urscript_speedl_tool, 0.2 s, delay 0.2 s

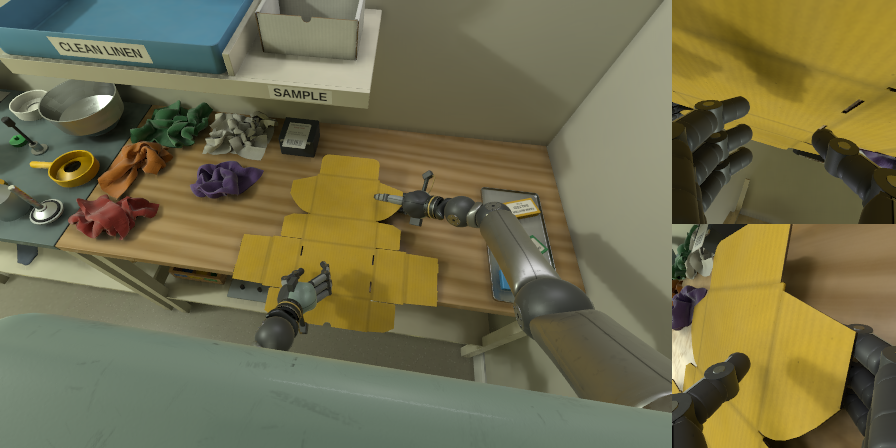R 153 757 540, -65 53 54, 73 64 25, 53, tips 0 -36 145, 23 35 146, 0 35 146, -23 34 146. L -65 767 309, 24 55 80, -96 23 13, 47, tips 0 31 144, 23 -35 146, 0 -33 146, -23 -33 146. Base. Head 8 59. Camera 813, 0 86 51, 100 0 0

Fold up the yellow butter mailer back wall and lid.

speedl(in_tool([0.000, 0.000, 0.000, 0.00, 0.00, 0.00]), a=5) # right
rq_move(145) # right
set_thumb([0.000, 0.000, 0.000]) # right
set_index([0.000, 0.000, 0.000]) # right
set_middle([0.000, 0.000, 0.000]) # right
set_ring([0.000, 0.000, 0.000]) # right
speedl(in_tool([0.035, 0.010, 0.037, 0.00, 0.00, 0.00]), a=5) # left
rq_move(133) # left
set_thumb([0.000, 0.000, 0.000]) # left
set_index([0.000, 0.000, 0.000]) # left
set_middle([0.000, 0.000, 0.000]) # left
set_ring([0.000, 0.000, 0.000]) # left
set_base([0.000, 0.000, 0.00])
set_head([0.00, 0.00])
